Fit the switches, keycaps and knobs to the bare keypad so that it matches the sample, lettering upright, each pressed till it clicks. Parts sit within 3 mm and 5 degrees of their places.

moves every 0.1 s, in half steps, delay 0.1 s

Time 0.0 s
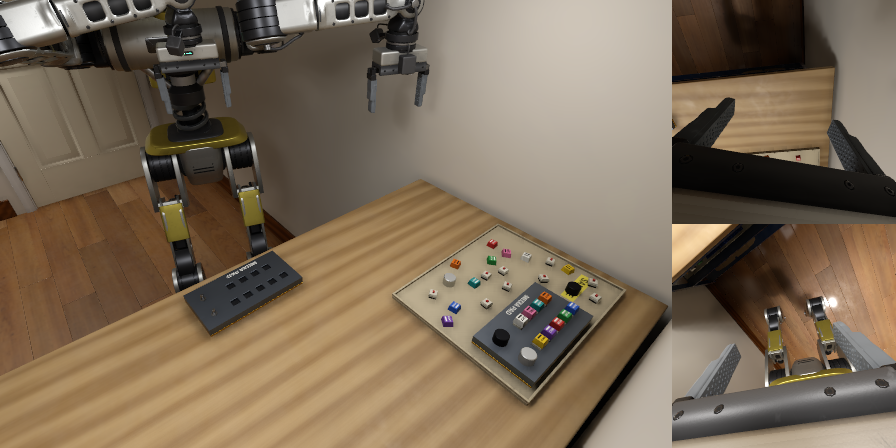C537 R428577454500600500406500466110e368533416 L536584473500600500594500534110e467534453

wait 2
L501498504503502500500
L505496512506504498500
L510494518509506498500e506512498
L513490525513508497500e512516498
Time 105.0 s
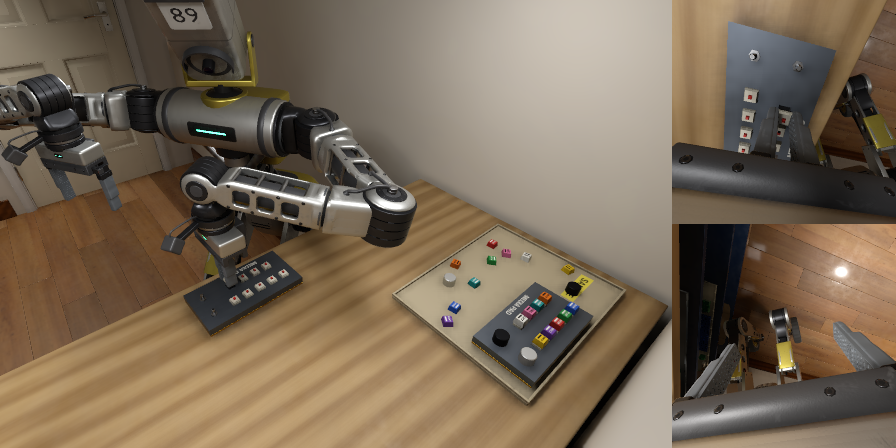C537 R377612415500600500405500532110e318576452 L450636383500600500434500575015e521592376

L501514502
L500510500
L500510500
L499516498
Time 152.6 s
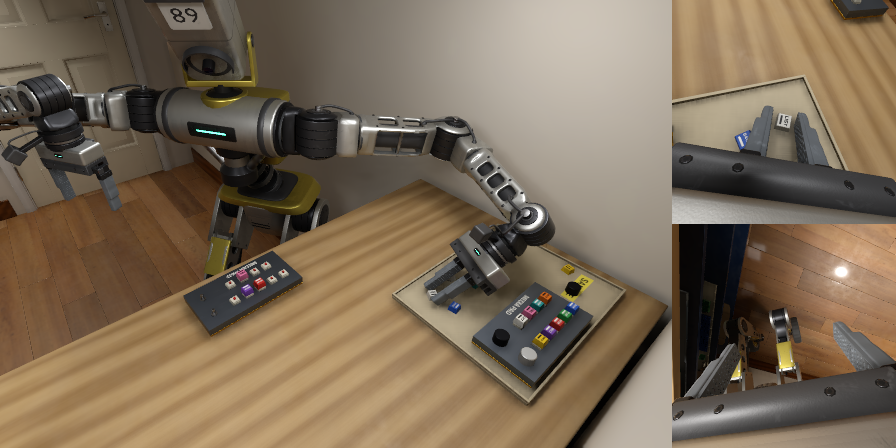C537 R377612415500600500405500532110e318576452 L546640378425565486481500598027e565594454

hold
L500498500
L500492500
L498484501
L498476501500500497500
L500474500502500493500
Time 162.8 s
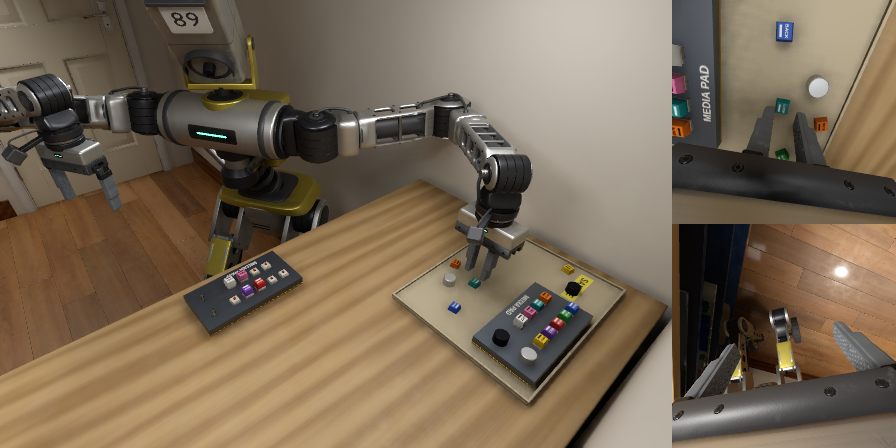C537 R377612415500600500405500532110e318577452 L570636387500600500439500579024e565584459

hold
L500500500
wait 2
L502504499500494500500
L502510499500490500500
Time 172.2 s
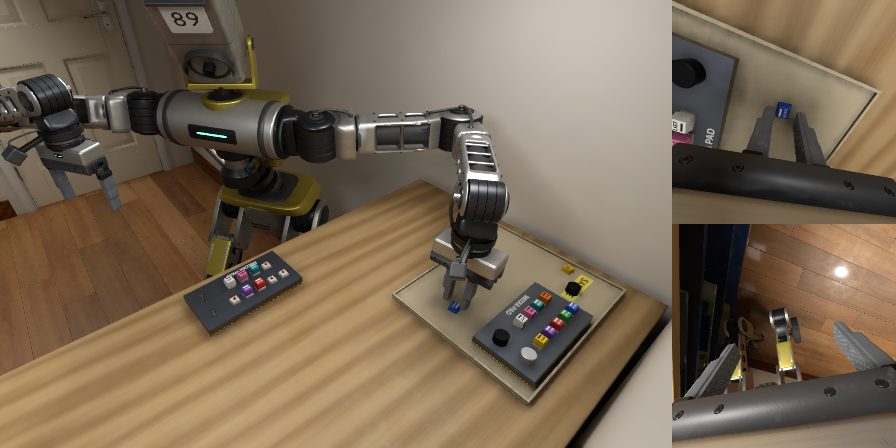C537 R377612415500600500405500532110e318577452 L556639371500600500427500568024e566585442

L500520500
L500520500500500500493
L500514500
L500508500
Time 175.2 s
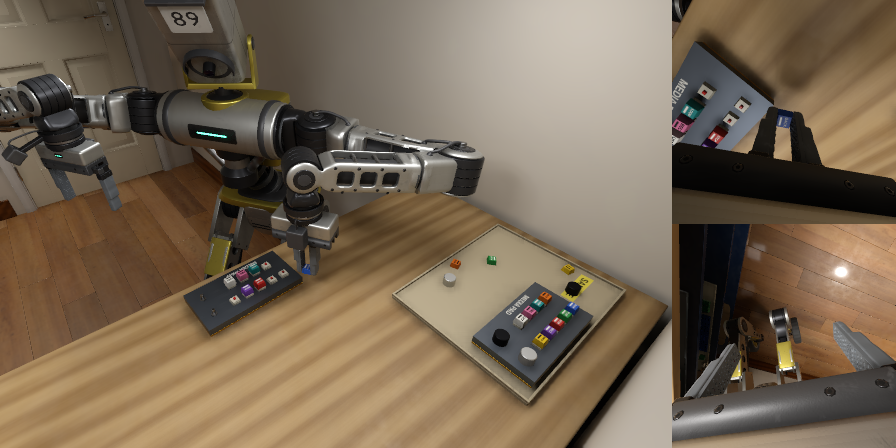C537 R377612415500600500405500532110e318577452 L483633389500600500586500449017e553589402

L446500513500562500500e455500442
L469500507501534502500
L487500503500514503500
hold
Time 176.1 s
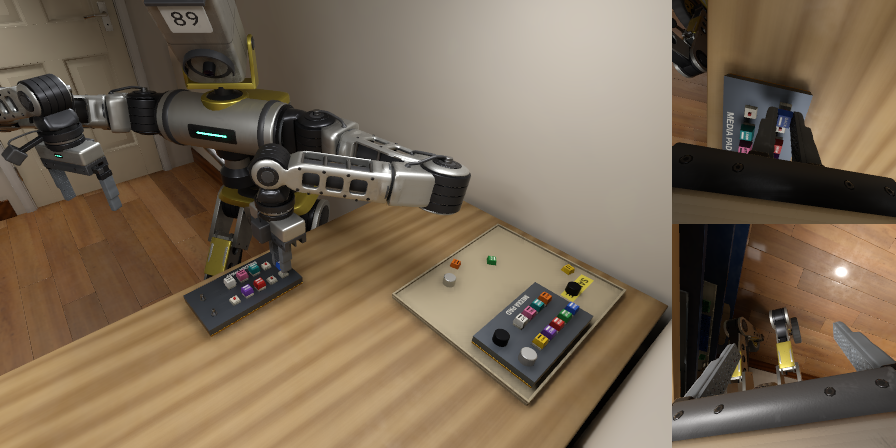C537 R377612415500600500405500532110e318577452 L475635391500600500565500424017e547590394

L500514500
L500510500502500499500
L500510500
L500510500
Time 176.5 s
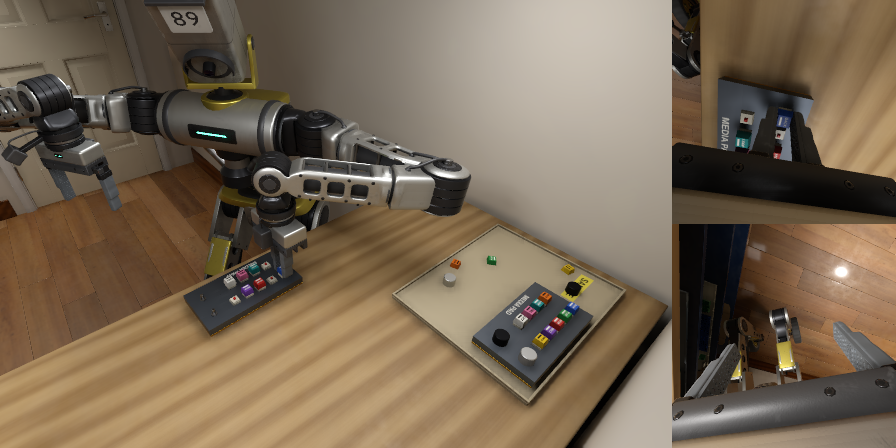C537 R377612415500600500405500532110e318577452 L475637391500600501565500424017e546590394

L500514500
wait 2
L501506502
L501502502500500500510
L500500500500500500507
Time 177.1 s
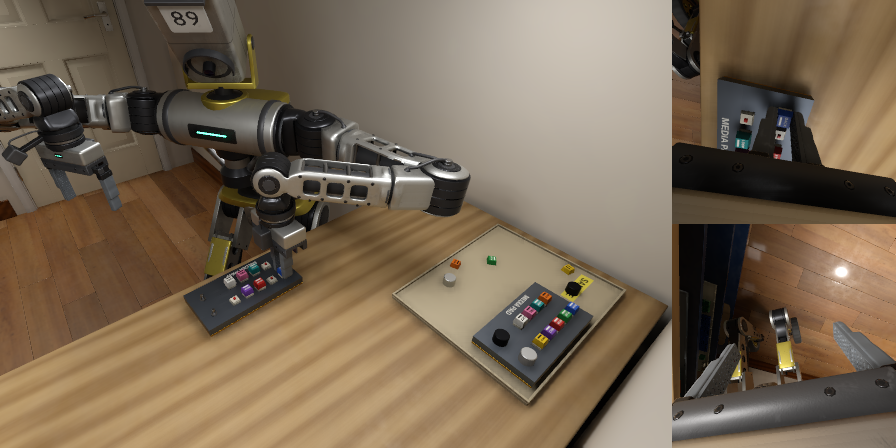C537 R377612415500600500405500532110e318577452 L475637391500600500565500424017e546591394

hold
L500498500
hold
hold
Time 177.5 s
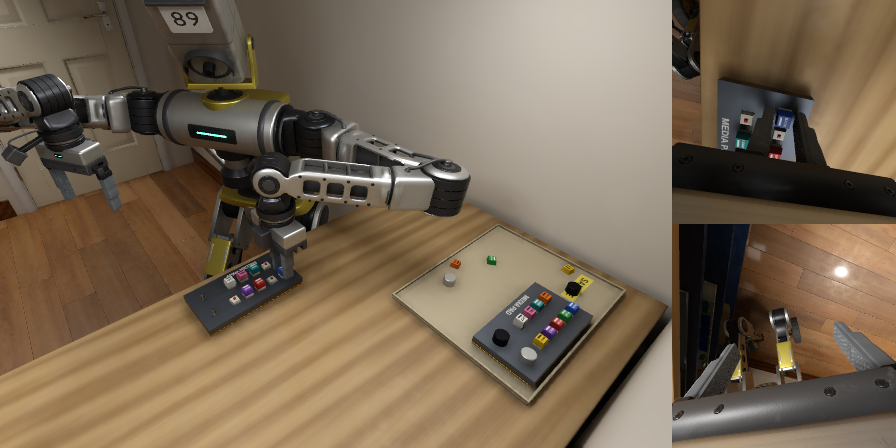C537 R377612415500600500405500532110e318577452 L475637391500600500565500424024e546590394

L500496500
L500484500
L504472499500496500500
L517476496500484500500
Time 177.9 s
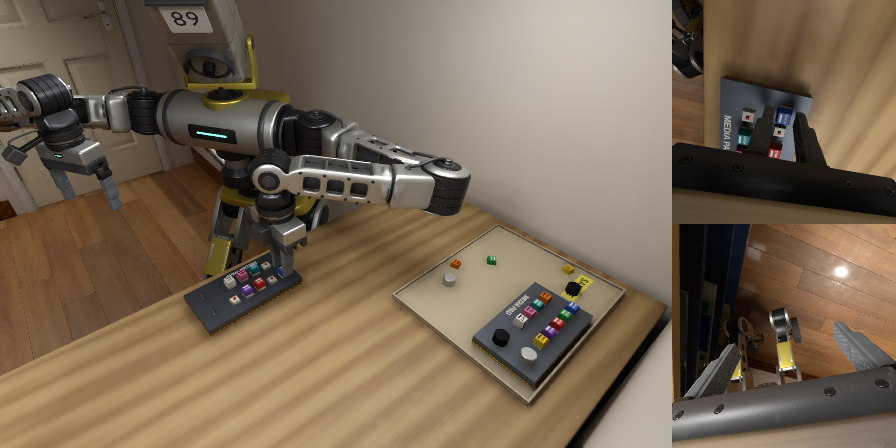C537 R377612415500600500405500532110e318577452 L475633391500600500566500425024e547589394

L535488495500466500500
L565496491500438500500
L592498486500412500500
L605500483500398500500
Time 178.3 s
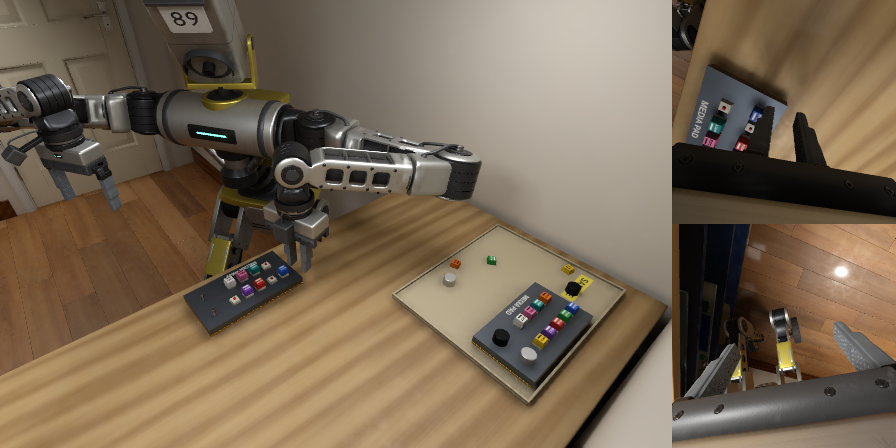C537 R377612415500600500405500532110e318577452 L489632389500600500593500462024e557588409

L608500484499394498500
L611500484500392497500e535494609
L612500486502392499500e521500599
L610500490500392500500
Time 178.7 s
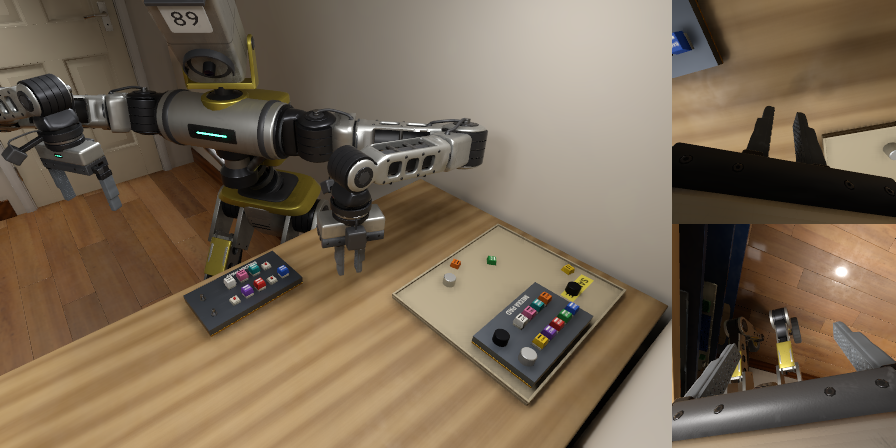C537 R377612415500600500405500532110e318577452 L514632385500600501590500543024e565587434

L608500497499392498500
L609500507500394497500
L608500515500394497500e497496575
L606500525499392498500e491498572
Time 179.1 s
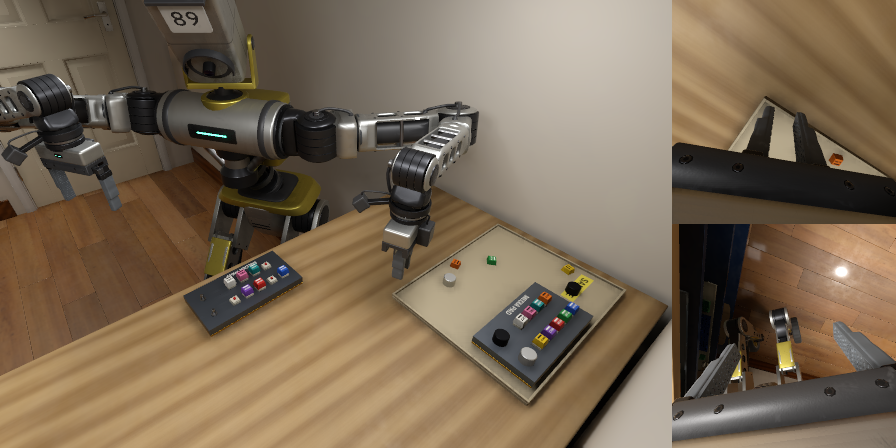C537 R377612415500600500405500532110e318577452 L538632386500600500528500596024e566585452

L605500533500392500500e489494571
L604500539500392500500e485490561
L605500540500394497500e486494553
L605498540500394497500e488494539
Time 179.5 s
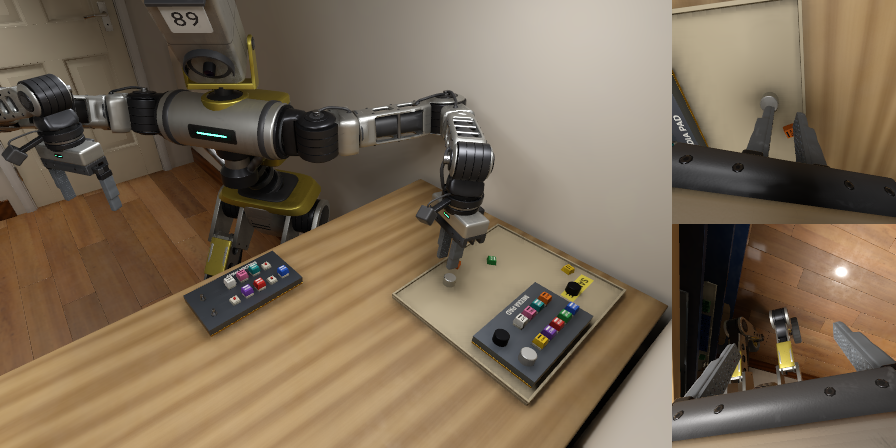C537 R377612415500600500405500532110e318577452 L562632395500600500448500585024e563584466

L603500540500394500500e488490533
L589500536500408500500e492496519
L570502528500428497500
L541512515500456497500
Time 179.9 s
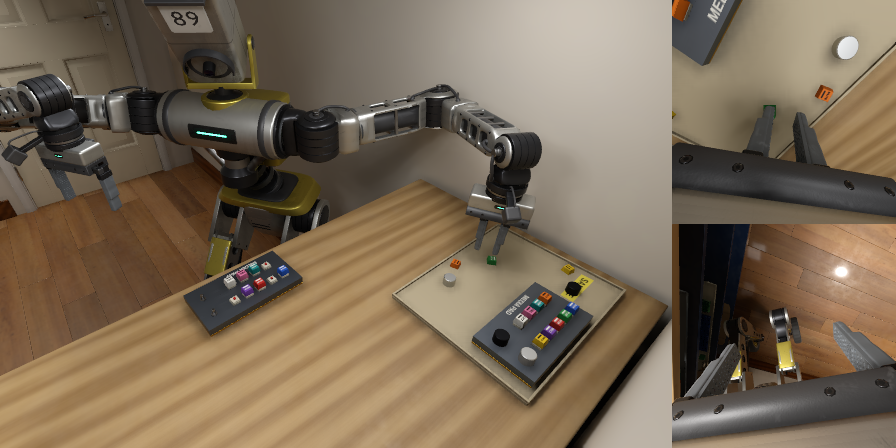C537 R377612415500600500405500532110e318577452 L581632403500600500405500531024e561583471

L518520506500480500500
L506520501
L502514499
hold
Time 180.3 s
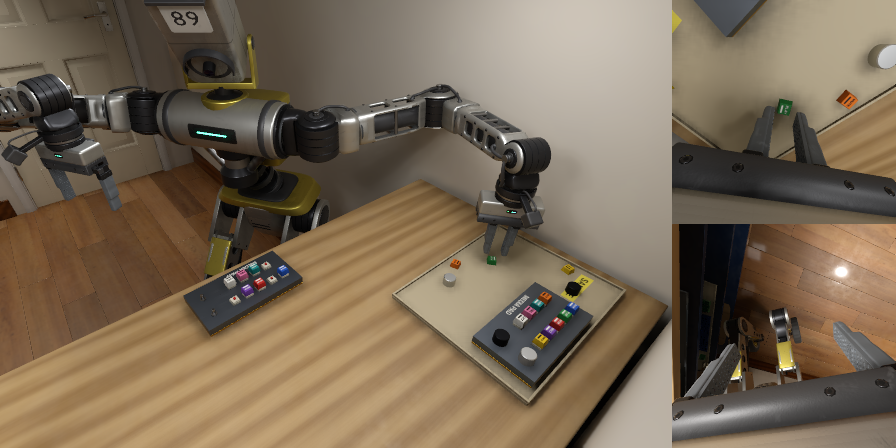C537 R377612415500600500405500532110e318577452 L584636403499600500403499522024e561583471

hold
hold
L498504501
L498510501499500498500
L500516500
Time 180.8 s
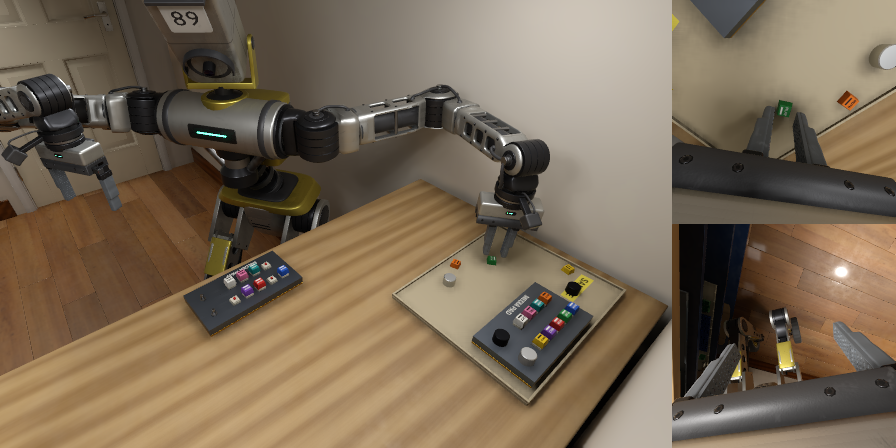C537 R377612415500600500405500532110e318577452 L584636403500600500403500523024e561583472

L500520500
L499520498
L499518498500502500493
L500514500
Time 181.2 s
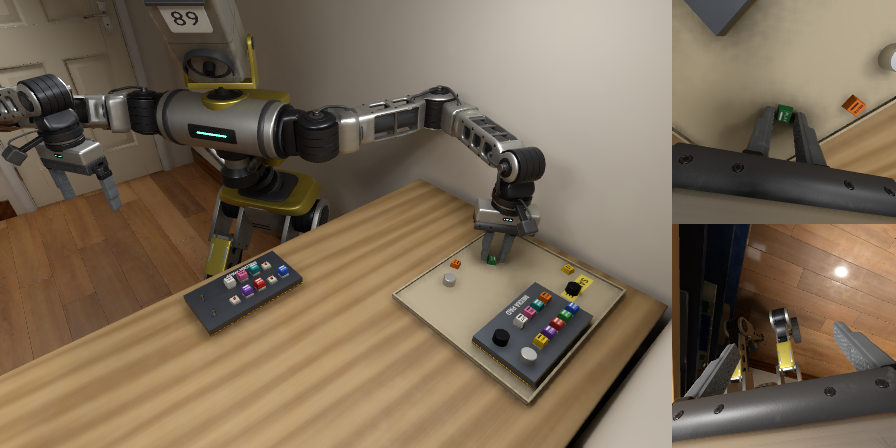C537 R377612415500600500405500532110e318577452 L584641403500600500403500523017e561584472

L500510500
hold
L500504500500500500491
L501504502500500500491
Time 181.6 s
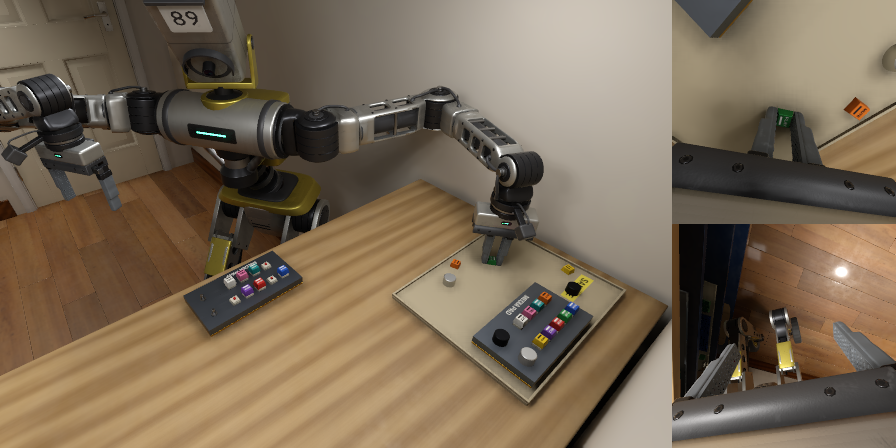C537 R377612415500600500405500532110e318577452 L583642403500600500403500523017e561584472

L501506502502500499492
hold
hold
L501504502
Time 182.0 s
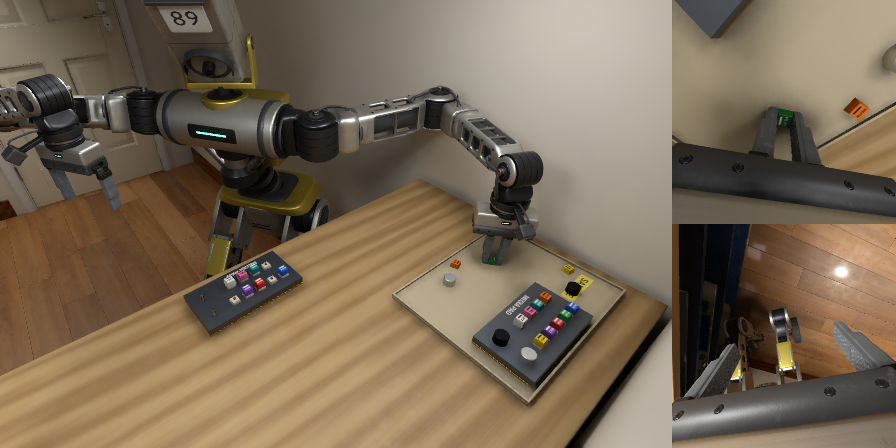C537 R377612415500600500405500532110e318577452 L583642403501600500403501524017e561584472

L501498502
L498482501500502500500e500502500
L490462498500508500500
L468454490500530500500
L441458481501556502500
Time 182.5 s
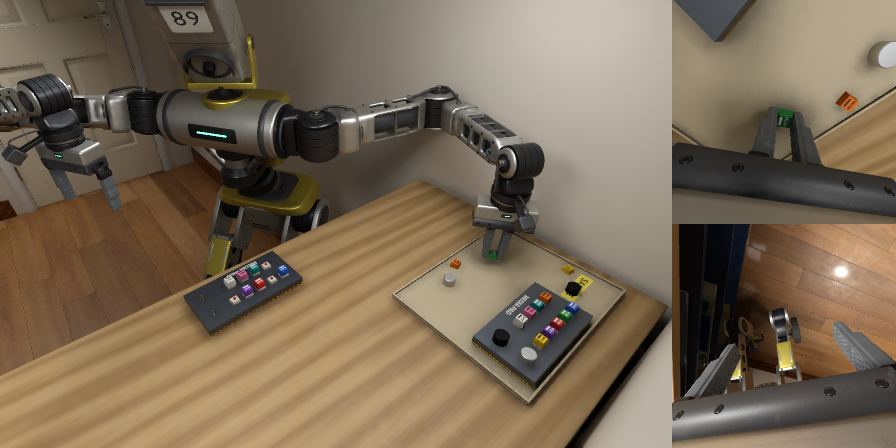C537 R377612415500600500405500532110e318577452 L580635402501600500406501534017e561583472

L415474472501582502500e506502485
L397492466501600502500e509510477
L390500464501606502500e513510469
L390500464500608500500e514510455
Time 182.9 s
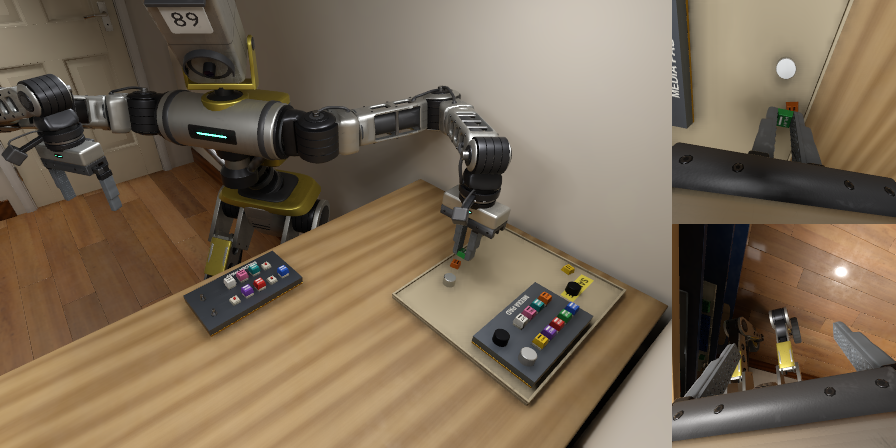C537 R377612415500600500405500532110e318577452 L559631395501600500452500588017e562584467

L390502464500608500500e516508443
L390502466501608502500e515508433
L388500470501608502500e513506425
L386500477501606502500e507508411
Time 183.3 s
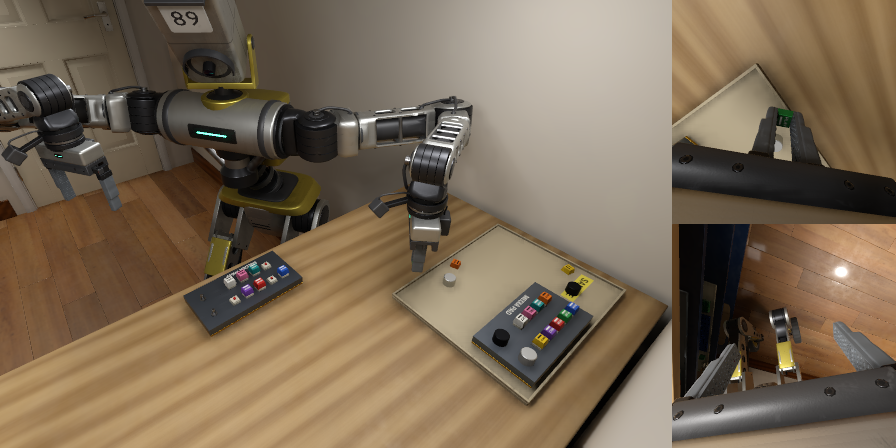C537 R377612415500600500405500532110e318577452 L534632388501600500533500594017e566585452

L386500484501606502500e502508408
L386502490501608502500e496508400
L385502496501608502500
L385500501501608502500
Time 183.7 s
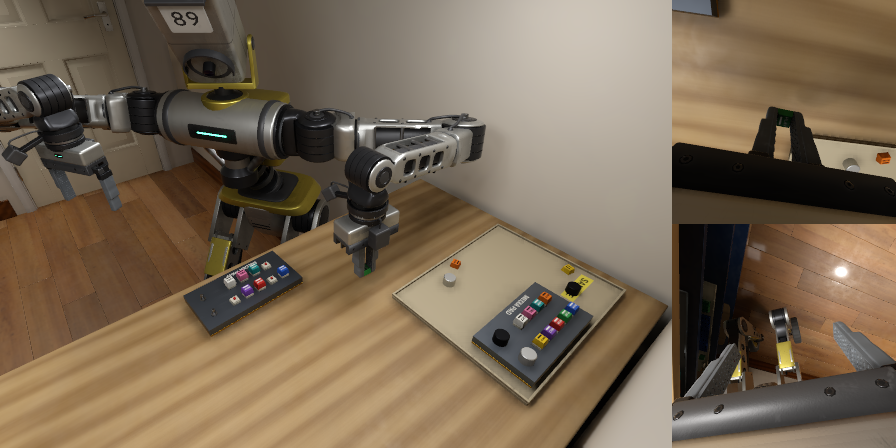C537 R377612415500600500405500532110e318577452 L508632385501600500592499539017e564587429

L384502504501608502500
L386502503501606502500
L388500502501604502500
L393500502500598503500
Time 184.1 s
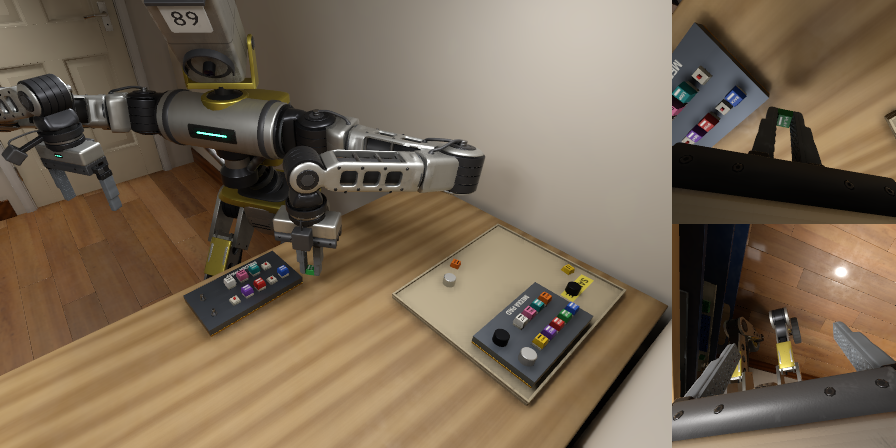C537 R377612415500600500405500532110e318577452 L483632386501600500591499458017e552589400

L417502503500576503500e431502422
L444502502500550500500
L473504499500526500500
L493510501
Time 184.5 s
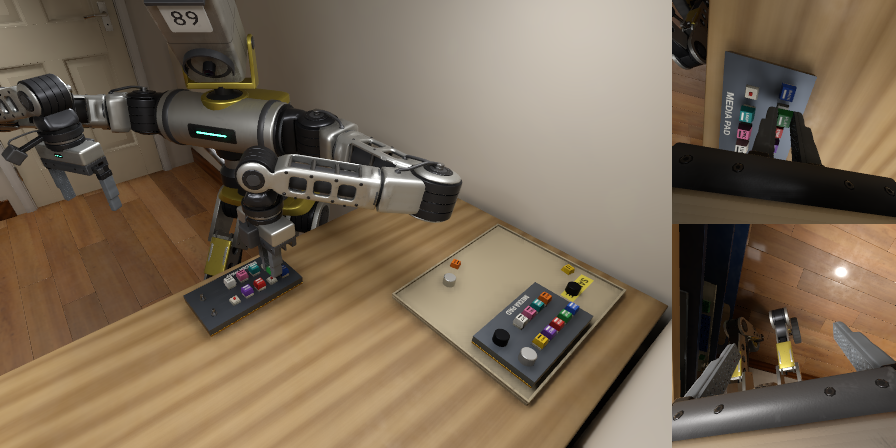C537 R377612415500600500405500532110e318577452 L470633386501600500565500424017e540590388

hold
hold
hold
L500508497
L500514497498498501500
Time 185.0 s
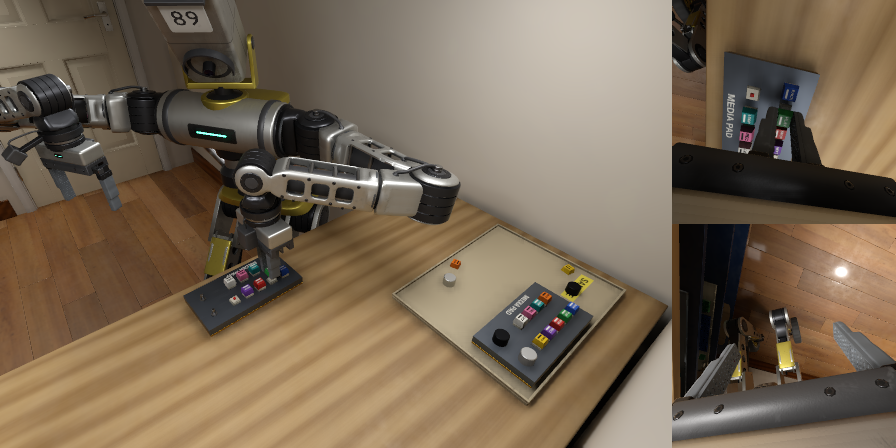C537 R377612415500600500405500532110e318577452 L470634386501600500565500424017e541590388

L502516499
L501514502
L500510500
L500510500
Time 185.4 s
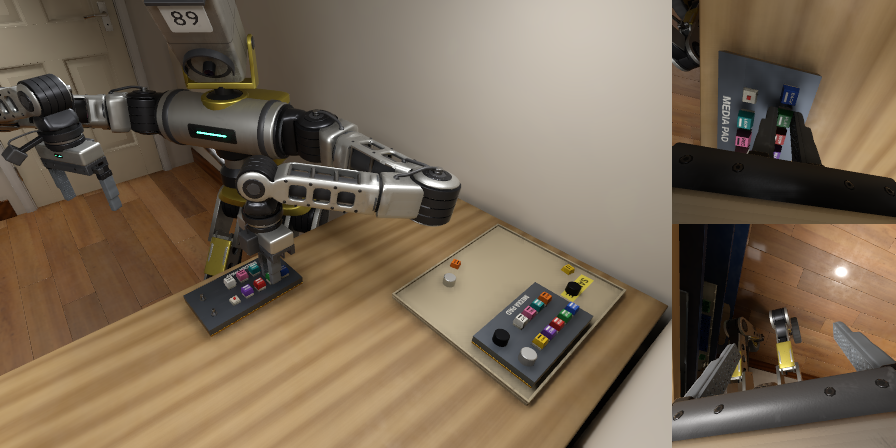C537 R377612415500600500405500532110e318577452 L470637386500600499566499425017e541591389

L500514500
L500516500
hold
hold
L500508500
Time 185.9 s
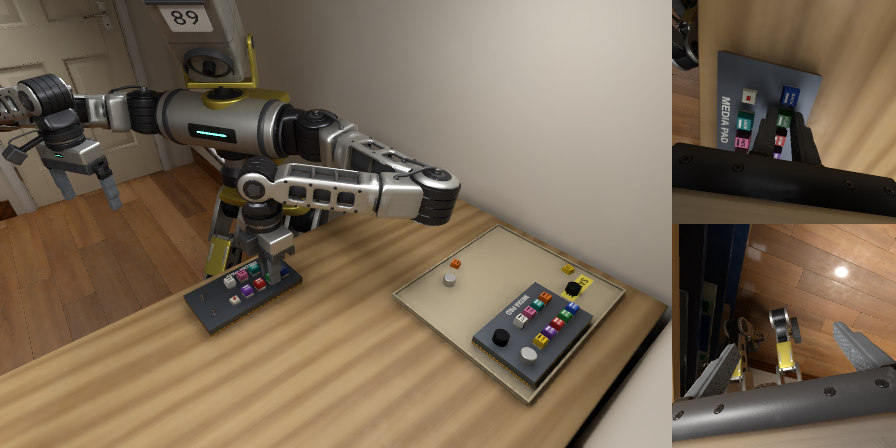C537 R377612416500600500405500532110e318577452 L470637386500600499566499425017e541592389

L500504500503500500510
L500502500501500502507
L500498500500500500500
hold
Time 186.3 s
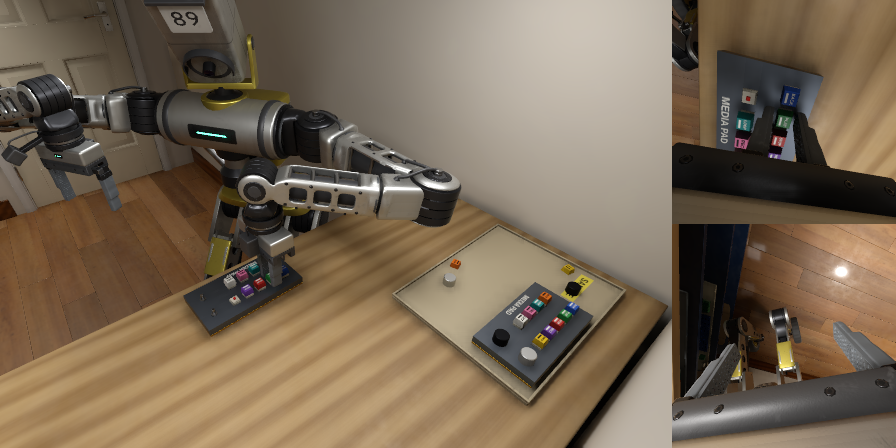C537 R377612415500600500405500532110e318577452 L470637386500600500566500425024e541592389

L500496500
L500484500
L503472500500498500500
L516476500500484500500
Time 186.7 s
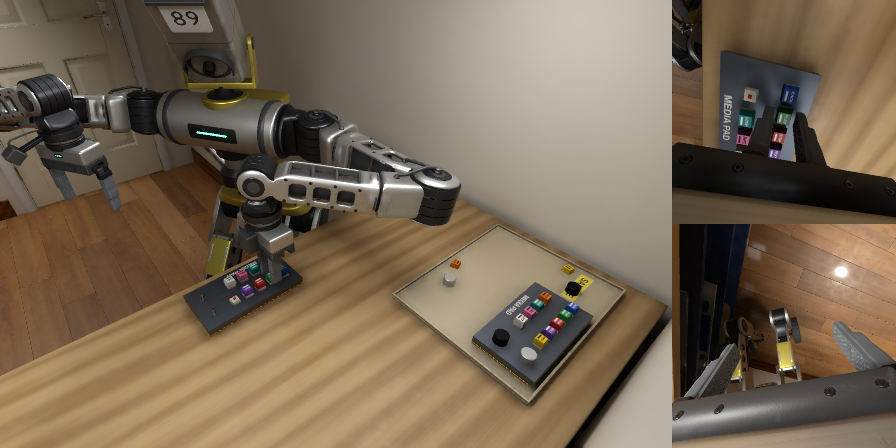C537 R377612415500600500405500532110e318577452 L470634386500600500566500425024e541590389

L536488499500466500500
L562496501500438500500
L585498500500412500500
L601500500500398500500
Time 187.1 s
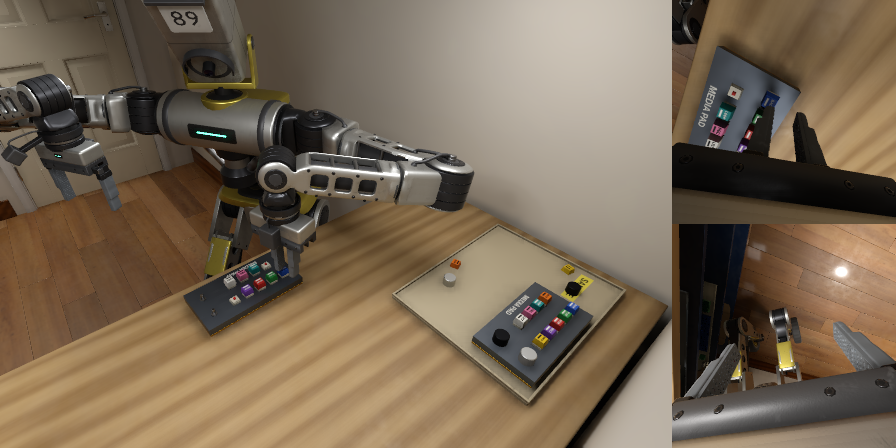C537 R377612415500600500405500532110e318577452 L483632386500600500593500462024e553589401

L605502502500392500500
L605500502500392500500
L605500502502392499500e537494615
L604500508502392499500e524500612
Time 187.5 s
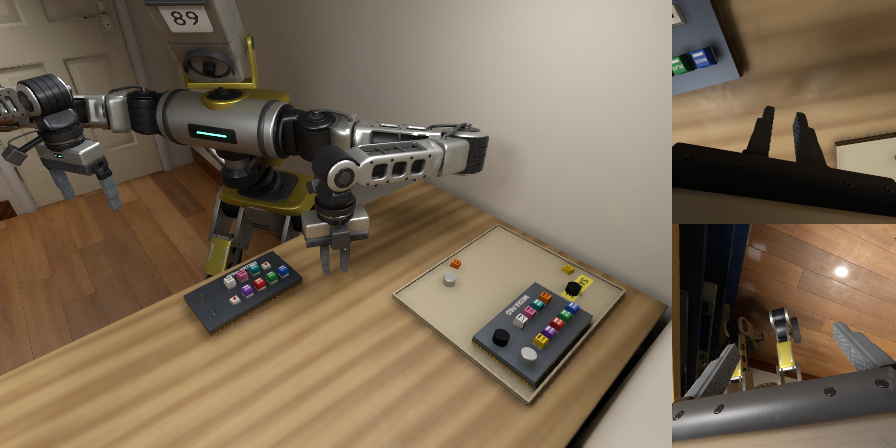C537 R377612415500600500405500532110e318577452 L507632386500600500590500544024e564586429

L603500512500392500500
L604500516499392498500
L602500520500394497500
L601500526502394499500e490494586
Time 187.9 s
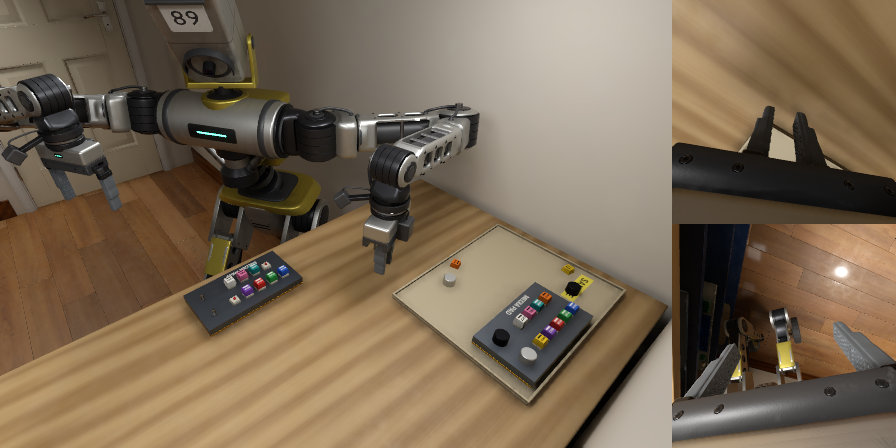C537 R377612415500600500405500532110e318577452 L529632390500600500528500596024e566585452

L601500528500392500500e486496584
L601500531500392500500e483496571
L598500531502394499500e483490555
L590500527502404499500e486492543
